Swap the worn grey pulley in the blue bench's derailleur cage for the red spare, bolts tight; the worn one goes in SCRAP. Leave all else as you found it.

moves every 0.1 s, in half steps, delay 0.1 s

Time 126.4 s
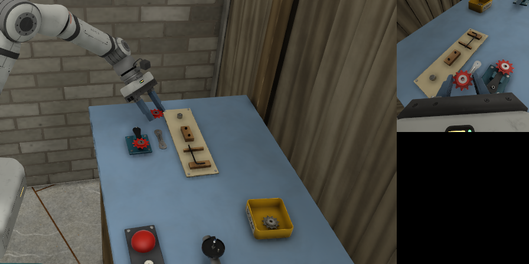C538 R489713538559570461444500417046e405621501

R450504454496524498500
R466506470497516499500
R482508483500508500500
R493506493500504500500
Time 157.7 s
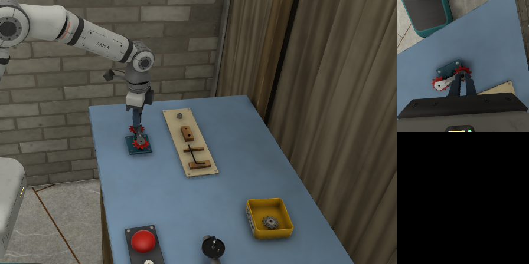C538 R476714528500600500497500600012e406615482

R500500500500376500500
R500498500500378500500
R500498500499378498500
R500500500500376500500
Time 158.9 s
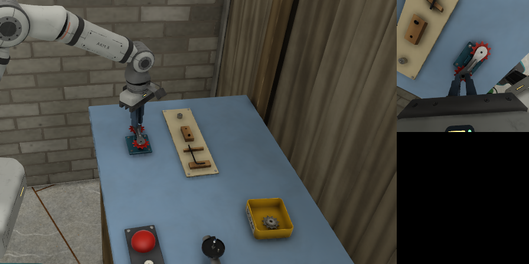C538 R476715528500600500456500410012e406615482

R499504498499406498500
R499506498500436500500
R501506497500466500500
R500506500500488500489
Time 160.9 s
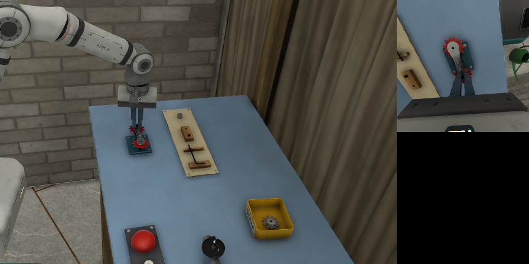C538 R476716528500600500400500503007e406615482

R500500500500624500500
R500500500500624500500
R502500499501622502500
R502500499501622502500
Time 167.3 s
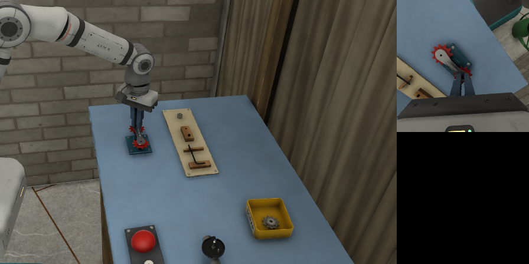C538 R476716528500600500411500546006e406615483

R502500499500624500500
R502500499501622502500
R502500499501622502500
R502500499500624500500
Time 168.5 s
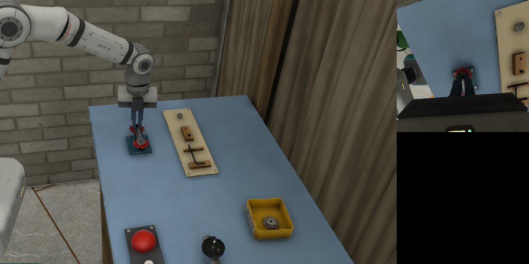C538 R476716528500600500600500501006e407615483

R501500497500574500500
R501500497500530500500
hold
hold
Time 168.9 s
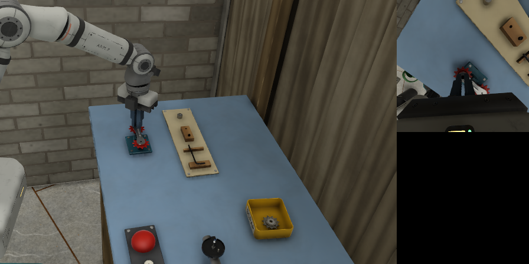C538 R476716528500600500591500458006e406615483

R499496498500498500510
R500492500500494500505
R500488500500472500500
R500486500499442498500
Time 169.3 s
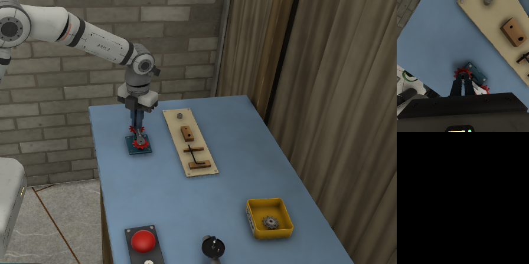C538 R476716528500600500592500461010e406615483

R500494500499412498500
R500498500499390498500
R500498500500378500500
R498500501500376500500
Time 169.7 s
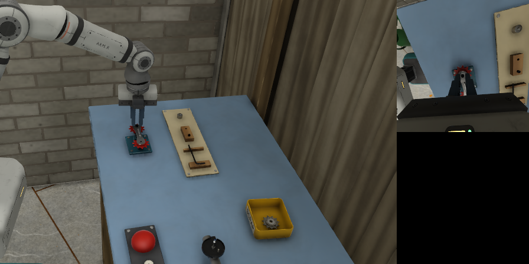C538 R476714528501600500597500526011e406615482

R500500500500376500500
R500500500499376498500
R500500500499376498500
R500500500499376498500
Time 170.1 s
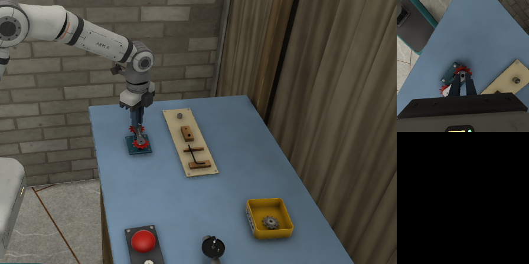C538 R476714528500600500541500591011e406615482

R500500500500376500500
R500500500500376500500
R500500500500376500500
R500498500499376498500
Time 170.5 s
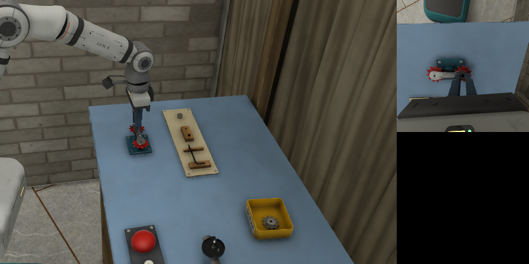C538 R476715528500600500455500589011e406615482

R500498500499378498500
R500500500499378498500
R500500500500376500500
R500500500500376500500
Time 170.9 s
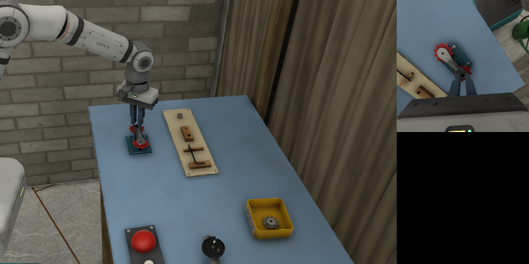C538 R476715528500600500402500522011e406615482

R500500500499376498500
R499500498499376498500
R497500499500376500500
R500500500500376500500
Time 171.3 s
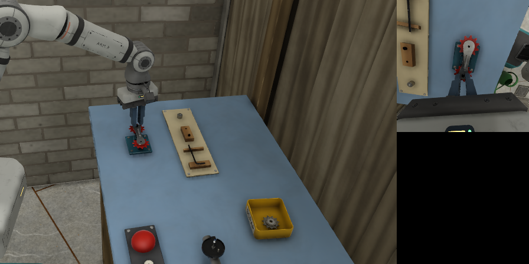C538 R476715528500600500422500438011e406615482

R500500500502376499500
R500502500501380497500
R501506497499406498500
R502508499500436500500
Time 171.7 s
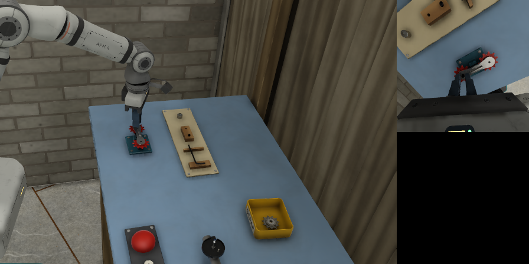C538 R476715528500600500496500400011e406615482

R500508500500468500500
R499506498500488500489
hold
hold
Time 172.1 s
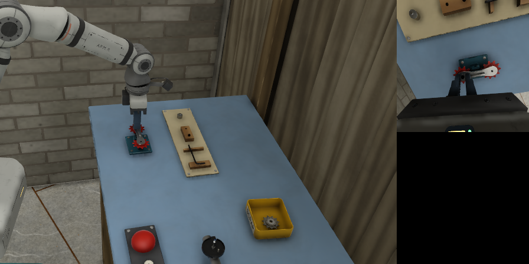C538 R476716528500600500517500401008e406615483

hold
R500500500500510500500
R500500500500550500500
R500500500500594500500
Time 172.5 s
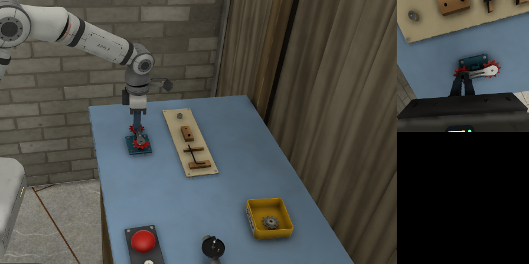C538 R476716528500600500511500401007e407615483

R500500500500618500500
R500500500501622502500
R500500500501624502500
R500500500501624502500
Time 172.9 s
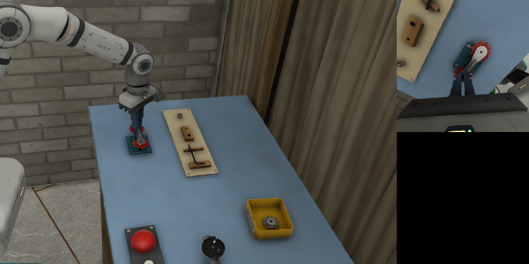C538 R476716528500600500434500425007e406615483

R500500500500624500500
R500500500498622501500
R500500500501622502500
R500500500501624502500
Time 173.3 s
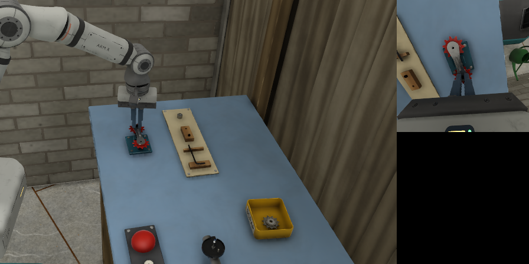C538 R476716528500600500400500503007e406615483

R502500499501624502500
R502500499500624500500
R502500499500624500500
R502500499500622500500
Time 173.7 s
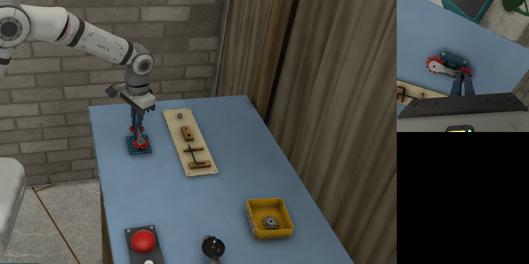C538 R476716528500600500439500580007e406615483

R502500499501622502500
R502500499501624502500
R502500499500624500500
R502500499500624500500
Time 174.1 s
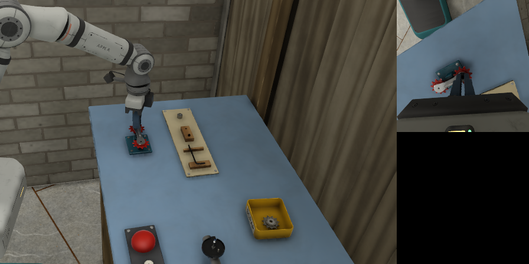C538 R476716528500600500523500597007e407615483

R502500499500624500500
R500500500500624500500
R500500500500624500500
R500500500501624502500
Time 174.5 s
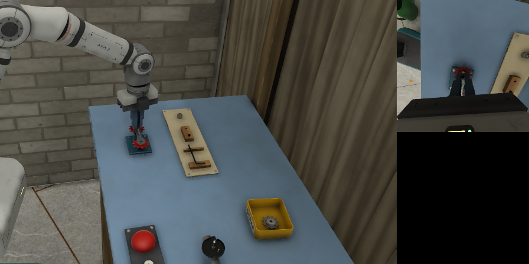C538 R476716528500600499590500544007e407615483

R500500500503624501500
R500502500500616500500
R500502500500574500500
R500502500500530500500
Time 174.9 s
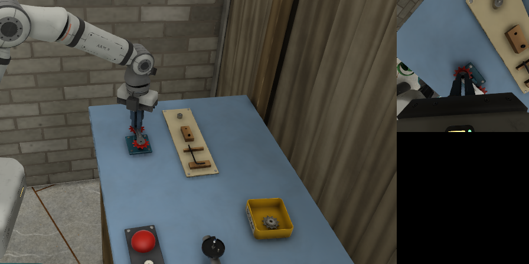C538 R476716528500600500593500464007e407615483

hold
hold
R500502500500500500510
R500502500500500500505
hold
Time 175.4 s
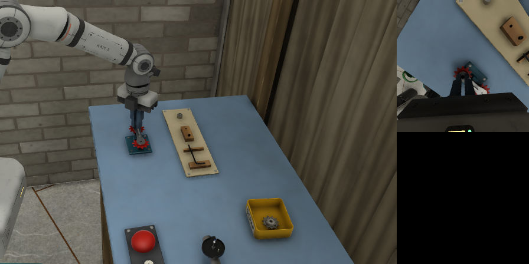C538 R476716528500600500591500458007e406615483

hold
hold
R500498500
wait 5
R500498500
R500496500
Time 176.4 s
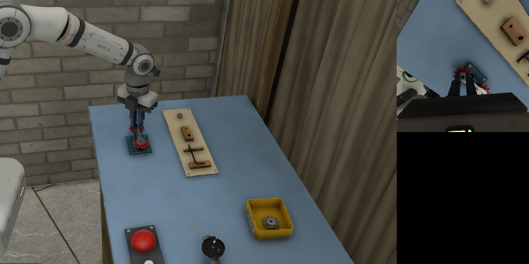C538 R476717528500600500591500458012e407615483

R500492500
R502490499500496500500
R509488499500484500500
R517488501500468500503
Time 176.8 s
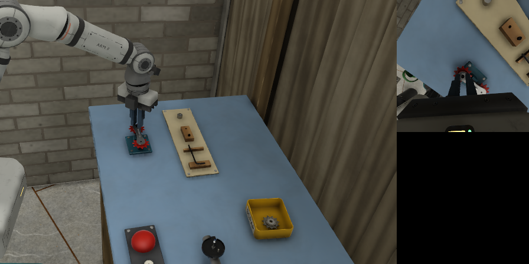C538 R476715528500600500591500459012e406615482

R530490502500442500500
R543492503499418498500
R552496502499400498500
R554498503499392498500
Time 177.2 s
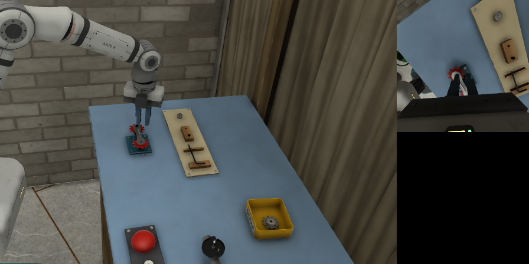C538 R482713528500600500600500497015e410617483

R554500503498386501500
R554500503499384498500
R554500503499384498500
R554498503499386498500
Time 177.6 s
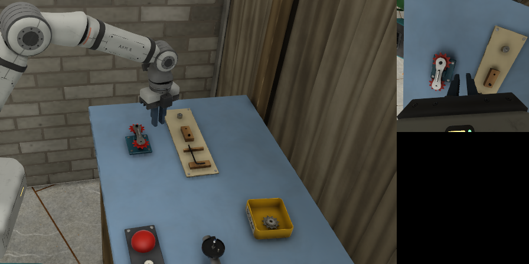C538 R493713529500600499572500569015e418621486

R555502504500386500500
R557506503500386500500
R559512502499392498500
R559520502499404498500
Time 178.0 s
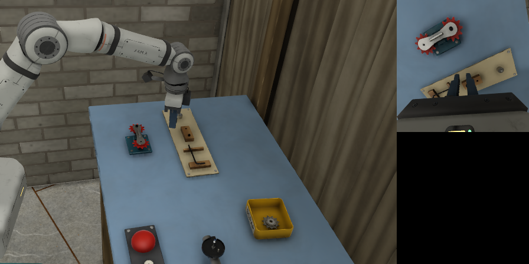C538 R505713529500600500498500600015e426628488

R550528503500424500500
R540528502500446500500
R523520502502472499500
R510510501501488497500
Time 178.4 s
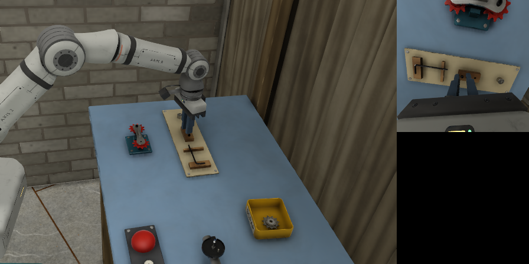C538 R516719530500600500445500584015e435636490

R502504499
R500502500500500500500
hold
hold
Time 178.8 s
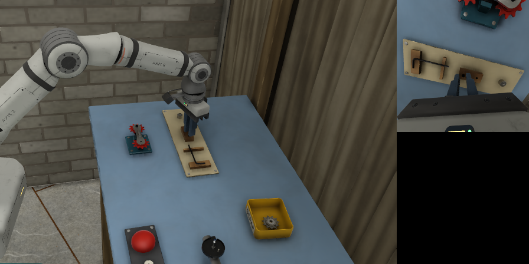C538 R517720530501600500441500581015e436637491

R498498501
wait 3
R500502500
R500506500
R501512502
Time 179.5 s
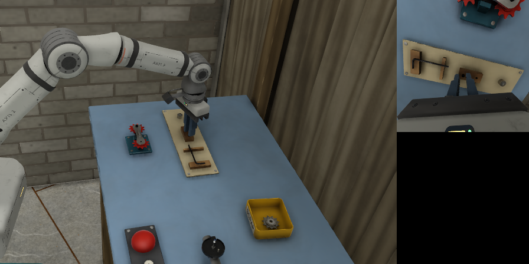C538 R517720530500600500441500581015e436637491

R499514503
R499512503
R500508500
hold
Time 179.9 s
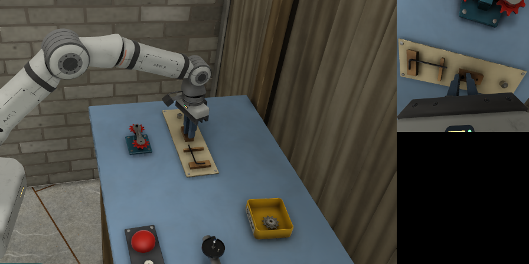C538 R517723531500600500441500581015e436638491

hold
R500500500498500501485
hold
R498500501500500500500
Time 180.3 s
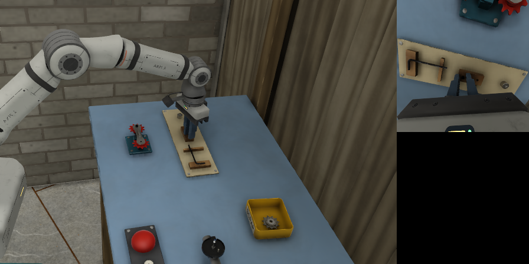C538 R517723530500600500441500581015e437638491

hold
hold
hold
R500496500
R500494500
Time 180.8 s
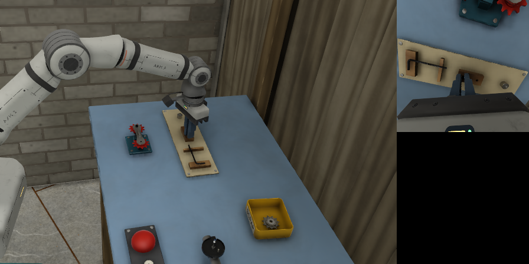C538 R517723530500600500441500581007e437638491

R500488500
R499484498500496500500
R491472494500482500500
R483460489500466500500
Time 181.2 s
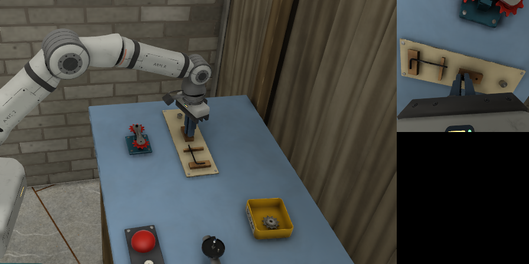C538 R517721530500600500440500580007e436637491

R470452484500440500500
R460456479500418500500
R452466474499400498500
R450478471499390498500
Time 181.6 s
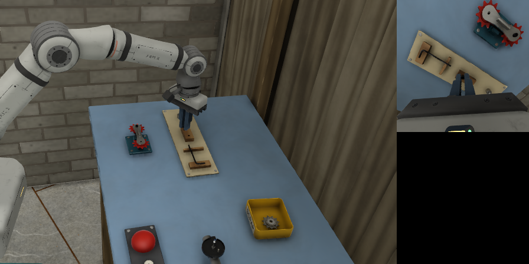C538 R511713527500600500414500551007e430631488

R448488472500386500500
R447494470498386501500
R447498470499386498500
R447498470499384498500
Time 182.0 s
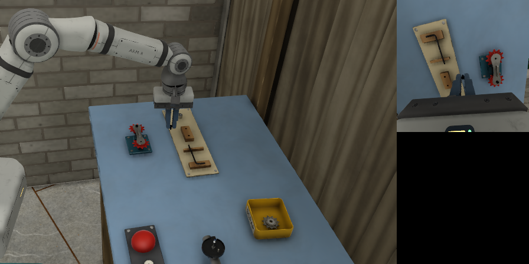C538 R501710521500600500404500474007e421622483

R448498472500384500500
R448498472498386501500
R449500474500392500500
R453502476499402498500
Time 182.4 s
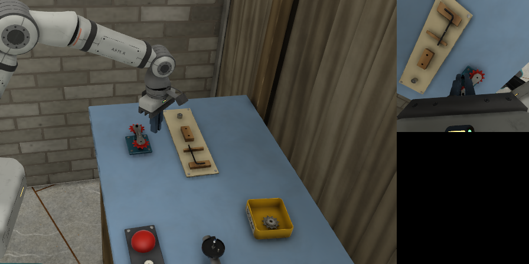C538 R490709515500600500454500411007e411616478

R464504481499422498500
R475506488498444501500
R488506493500468500500
R495506496500486500500
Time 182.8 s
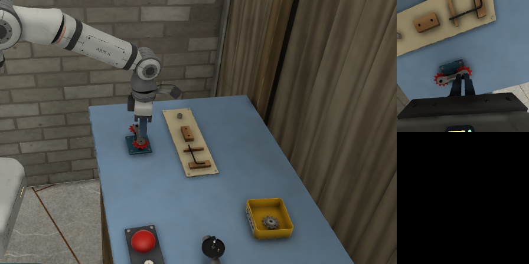C538 R482710511500600500510500400007e405613475

hold
hold
hold
hold
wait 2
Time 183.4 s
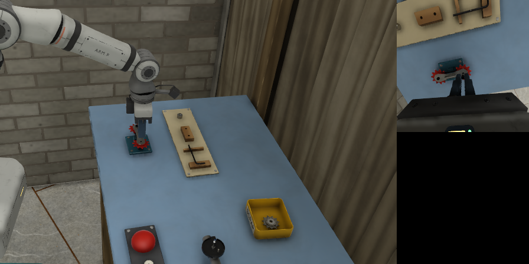C538 R481711511500600500516500401007e405613475

R500502500
R500504500
R500508500
R500508500
R500508500
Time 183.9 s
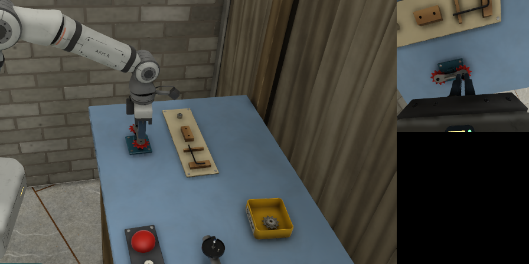C538 R481712511500600500516500401007e405613475

R500506500
R500506500
R499504498
R499504498
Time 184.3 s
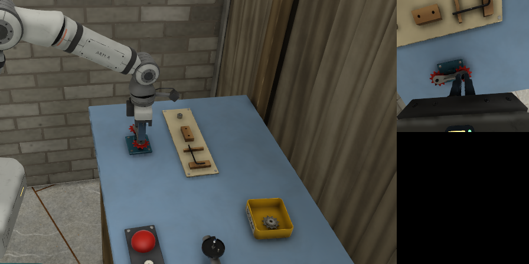C538 R481714511500600500516500401007e406613475

hold
R500504500
hold
R500504500
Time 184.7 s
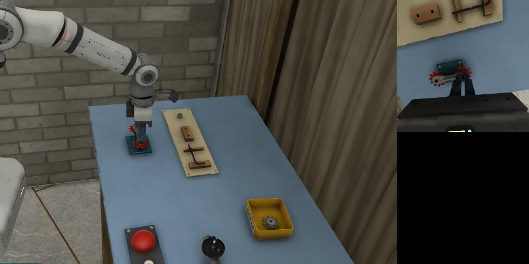C538 R481714511500600500516500401007e406613476

hold
R500504500
R500506500
R500500500
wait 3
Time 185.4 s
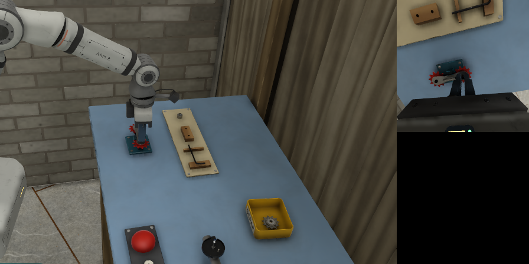C538 R481714511500600500516500401007e406613476

hold
hold
hold
hold
R500502500
R500504500
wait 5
R502504499
R499504498
hold
R497504499
R497504502
R499504503
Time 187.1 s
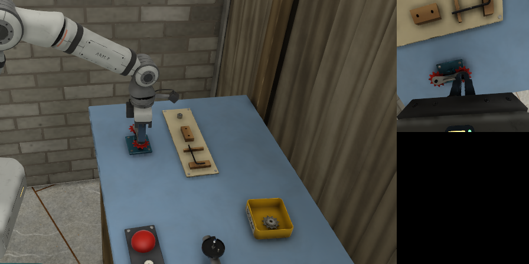C538 R481714511501600500516500401007e406613475

hold
R502504503
R504504502
R506504501
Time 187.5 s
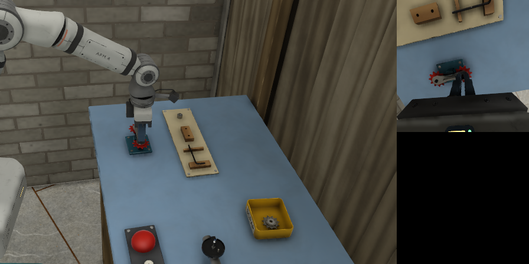C538 R481714511500600500516500401007e406613476

R505504497
hold
R499504496
R498502494
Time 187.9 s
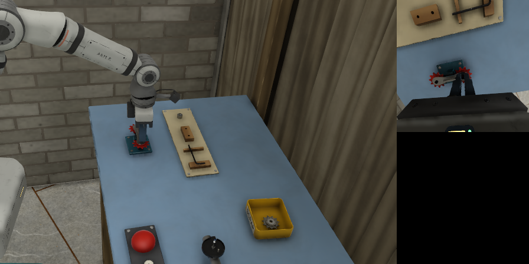C538 R482714511500600500516500401007e406614476

R497504495
R495504496
hold
R496504501
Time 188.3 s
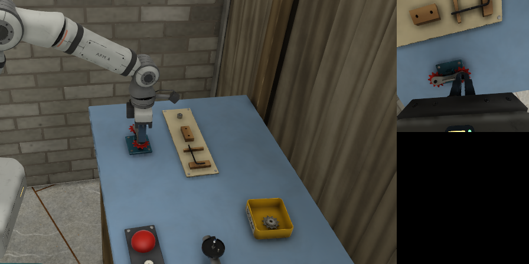C538 R481714510501600500516500401007e406613475

R497504502
R496504505
R496504505
hold
